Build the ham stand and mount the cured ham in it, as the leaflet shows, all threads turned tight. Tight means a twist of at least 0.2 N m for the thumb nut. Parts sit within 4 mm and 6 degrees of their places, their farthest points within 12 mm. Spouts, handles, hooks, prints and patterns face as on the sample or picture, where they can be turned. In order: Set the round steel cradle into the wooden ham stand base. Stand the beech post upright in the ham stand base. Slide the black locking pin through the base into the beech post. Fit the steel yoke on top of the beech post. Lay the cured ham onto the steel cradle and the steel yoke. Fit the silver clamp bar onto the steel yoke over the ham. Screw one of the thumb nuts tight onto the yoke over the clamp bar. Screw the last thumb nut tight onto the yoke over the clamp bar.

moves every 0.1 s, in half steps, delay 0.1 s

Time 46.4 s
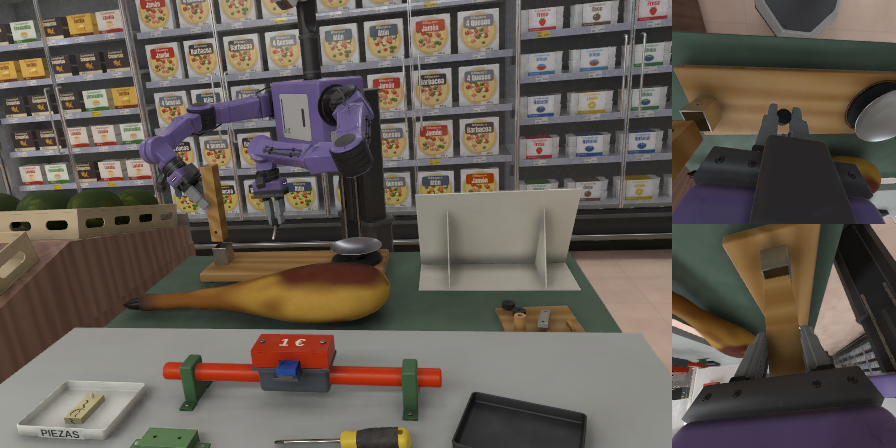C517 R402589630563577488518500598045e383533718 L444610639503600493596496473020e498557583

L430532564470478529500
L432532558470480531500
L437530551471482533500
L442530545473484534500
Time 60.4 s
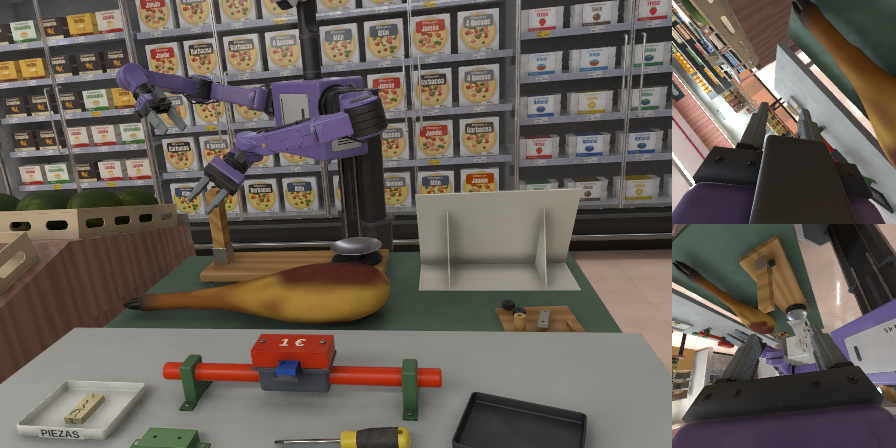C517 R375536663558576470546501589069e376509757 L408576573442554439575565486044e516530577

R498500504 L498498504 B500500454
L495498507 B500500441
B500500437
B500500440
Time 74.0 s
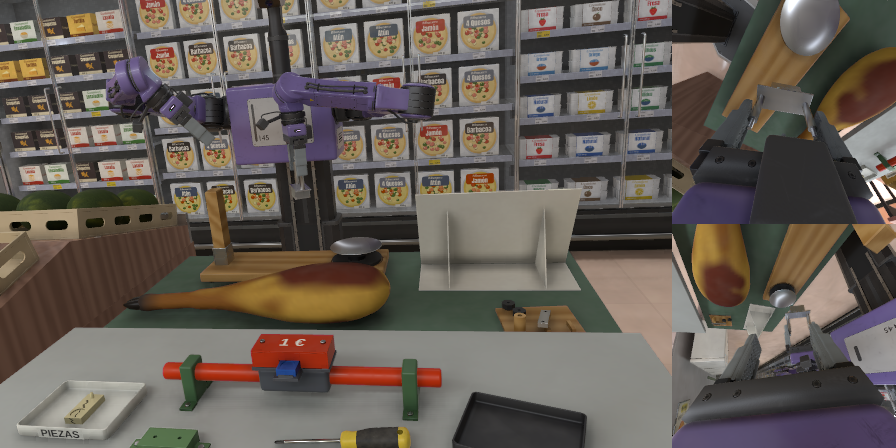C517 R420536581561576524463500593069e351509643 L467567612500600500524500403086e550526608

L375466534499530502500e369476470
L377464535500530500500e368470483
L378466537500530500500
L378466537499528502500
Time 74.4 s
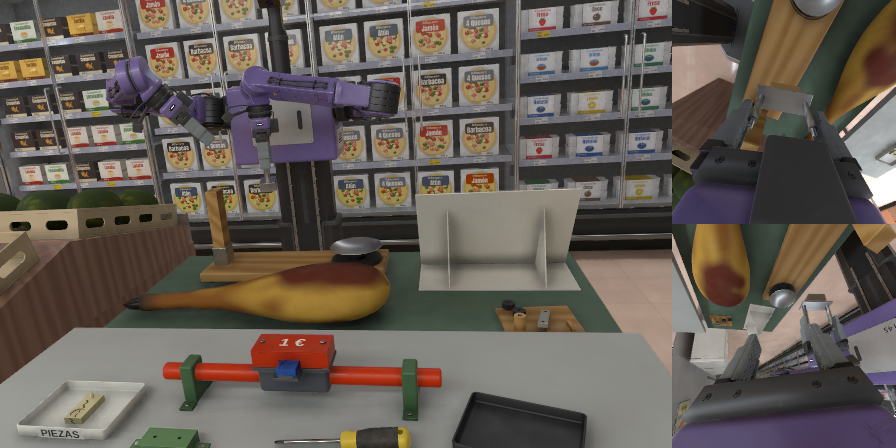C517 R420536581561576524463500593069e351509643 L445561618500600500505500400086e526521602

L379466540499528502500
L386468538501526503500
L408474533501522503500
L434482522499514502500
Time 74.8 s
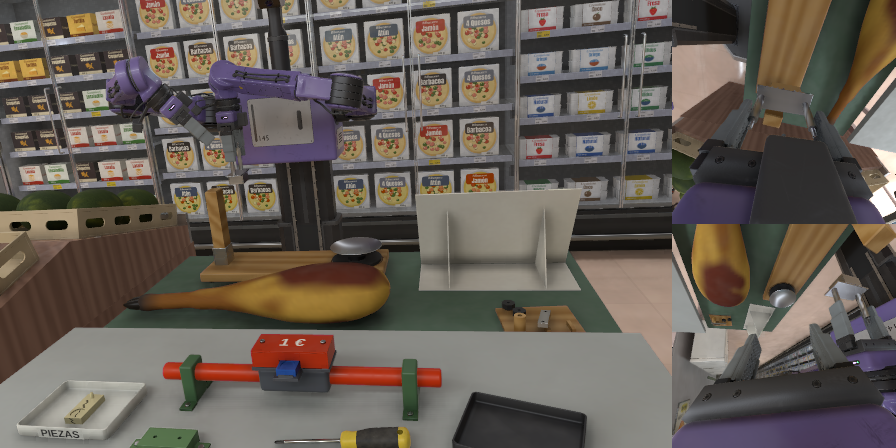C517 R420536582561576524463500593069e351509643 L424555625500600500487500401086e503515604

L466488509499508502500
hold
L499496497
hold
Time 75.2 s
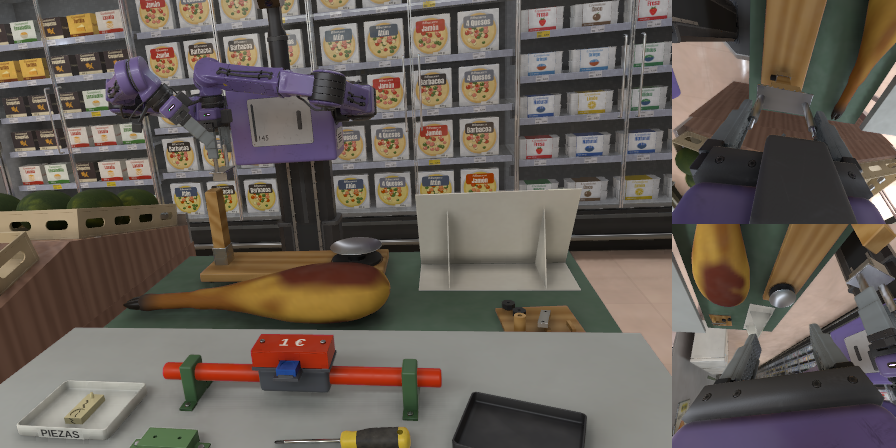C517 R419536582561576524463500593069e351509643 L415553628500600500481500402086e495513607

hold
hold
hold
hold
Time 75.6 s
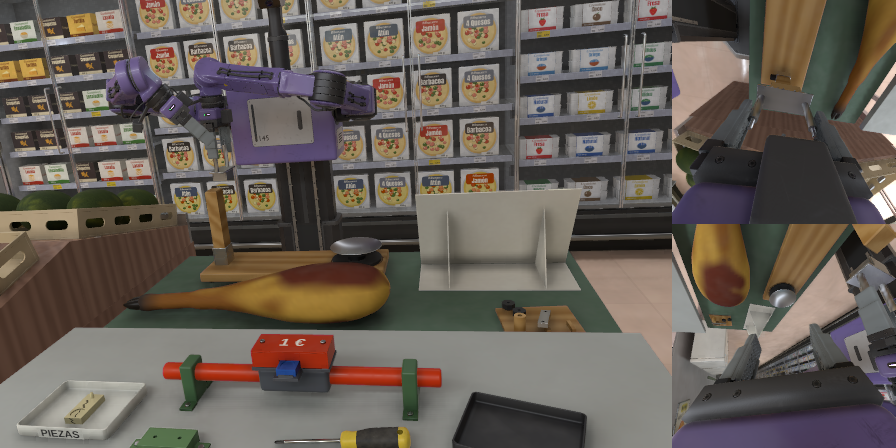C517 R419536582561576524463500593069e351509643 L415553628499600500481500402086e495513607

hold
hold
L492500503
L482504506
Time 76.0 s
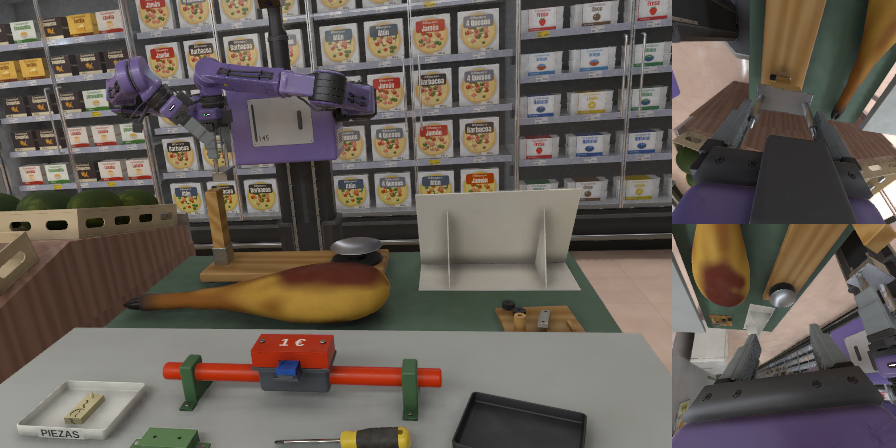C517 R420536582561576524463500593069e351509643 L415553628499600500481500402086e495513607

L466512509
L456518512498502499500
L459526511
L468528508
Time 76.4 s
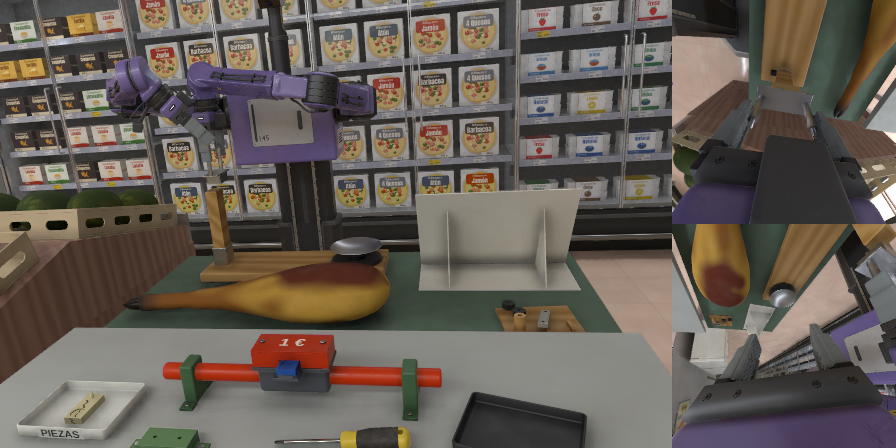C517 R420536582561576524463500593069e351509643 L409556629500600500480500402086e490514609

L482528506
L495528502
L500526500
L502524501
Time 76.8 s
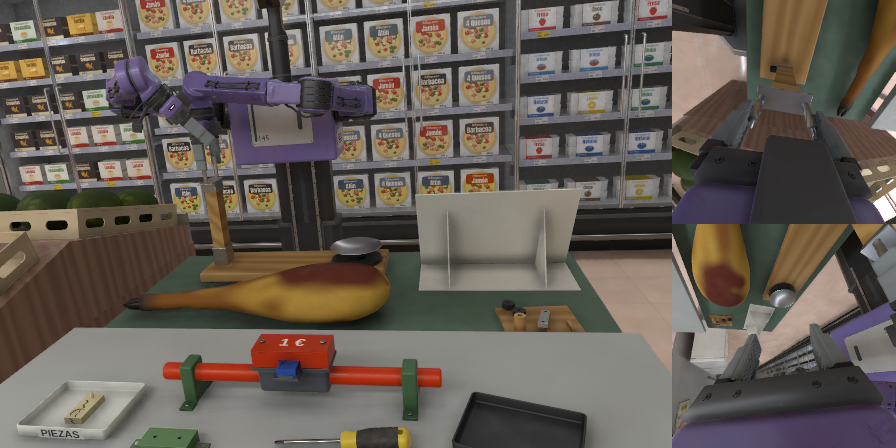C517 R420536582561576524463500593069e351509643 L405562630500600500480500402086e486517610

L502524501
L502522501
L500518500
L500510500
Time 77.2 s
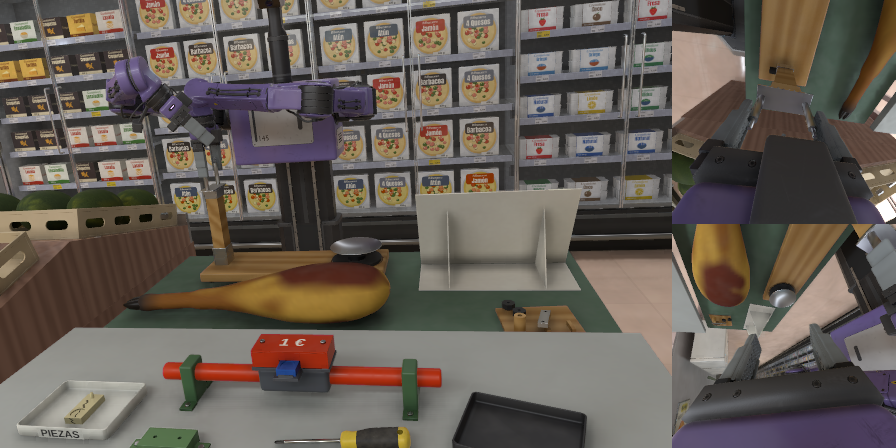C517 R419536582561576524463500593069e351509643 L405567630500600500480500402086e487520609

L501504503
L501502503
hold
L500502500
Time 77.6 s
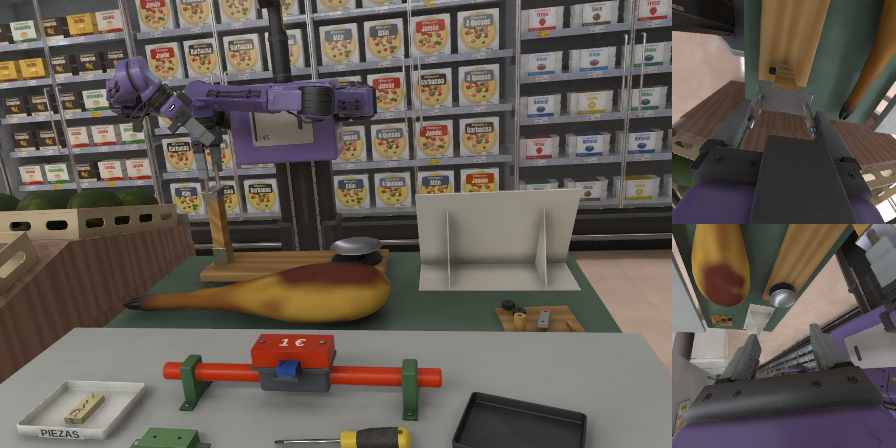C517 R420536582561576524463500593069e351509643 L406567630500600499480499402086e486520610

hold
L500504500502500501510
L500502500
L499500502500500500500
hold
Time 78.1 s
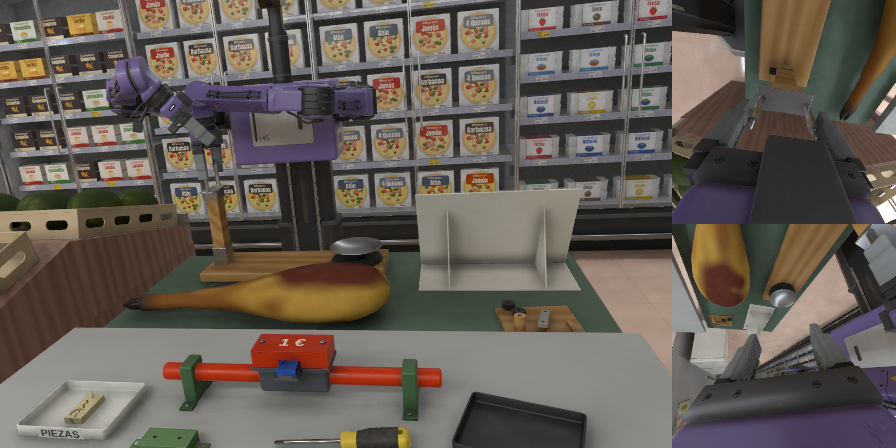C517 R420536582561576524463500593069e351509643 L405568630500600500480500402094e486521610

hold
L502498501
hold
hold
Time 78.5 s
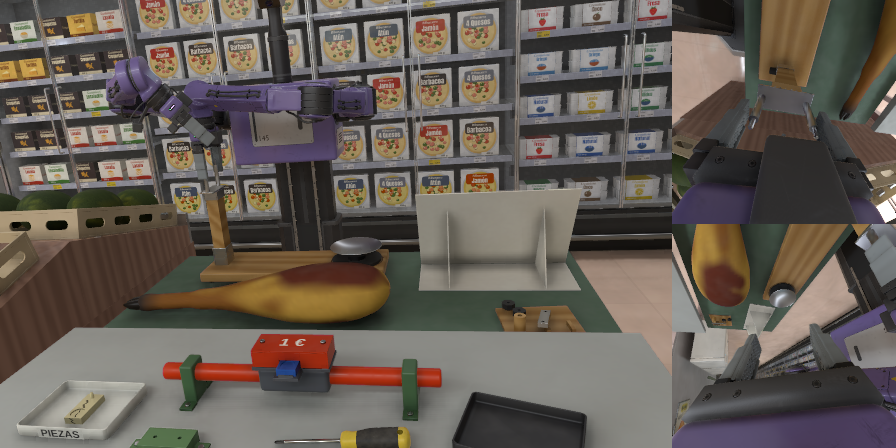C517 R420536582561576524463500593069e351509643 L405567630500600499480500402094e486520610

hold
hold
R498518495499504502500 L500488500
R494540489499508506500 L500474500
R488576477500514511500 L500452500
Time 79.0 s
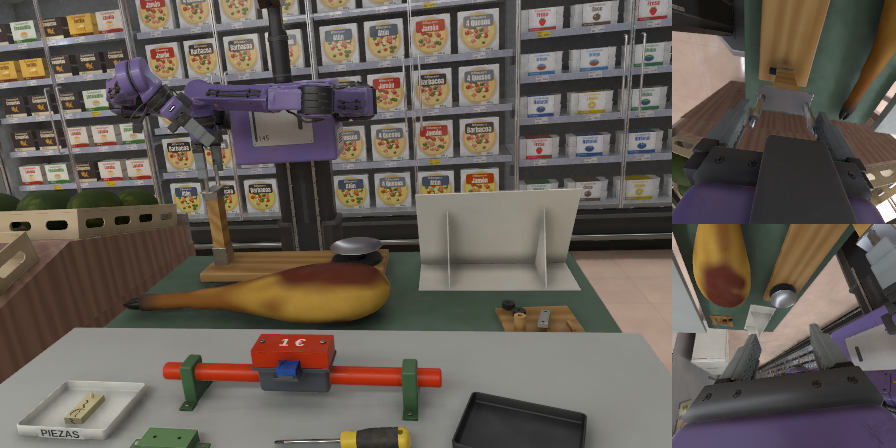C517 R419538581560576523464500593069e351509643 L406566630500600500480500402094e486520610

R482604466498520514500 L503438499e502468505
R480624461499524517500 L514434497e513466501
R479628458498526519516 L533442494e527474492
R479630458498526519500 L559462490
